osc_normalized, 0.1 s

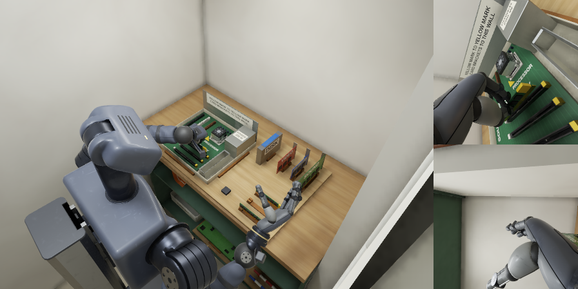R 422 -193 341, 44 58 68, 82 -56 -5, 96, tips 15 -12 123, 21 106 124, 4 106 125, -13 107 122, -28 104 102. L 503 325 77, 2 44 -90, -100 -7 -5, 0, tips 15 -40 123, 23 -54 125, 6 -54 125, -10 -43 56, -22 -42 50. Base. Camera -61 -488 1088, 45 53 -72, 75 -66 -2

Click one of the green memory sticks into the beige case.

[0.000, 0.000, 0.000, 0.000, 0.000, 0.000, -1.00, 0.000, 0.000, 0.000, 0.000, 0.000, 0.000, 0.000, 0.000, 0.000, 0.000, 0.000, 0.000, 0.000, 0.000, 0.000, 0.001, -0.001, -0.018, 0.006, 0.009, -0.012, 1.00, 0.000, 0.000, 0.000, 0.000, 0.000, 0.000, 0.000, 0.000, 0.000, 0.000, 0.000, 0.000, 0.000, 0.000, 0.000, 0.000, 0.000, 0.000]
